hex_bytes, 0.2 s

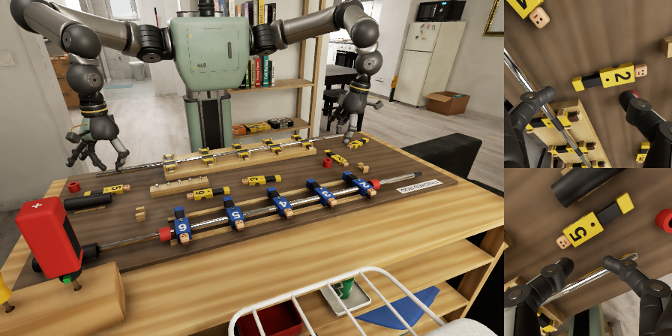R -400 338 655, -1 100 0, -99 -1 14, 29, tips 0 -25 145, 23 102 129, 0 22 146, -23 100 131. L 303 332 852, -18 98 3, -2 3 -100, 68, tips 0 43 145, 23 -99 132, 0 -42 147, -23 -100 132. Base. Camera 424, -1 47 88, 100 2 0

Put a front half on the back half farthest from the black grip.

8AA83E80081E7FE489C3B80080080080080080080080080080080080079E94980880776490D72B800800800800800800800800800800800800800800800
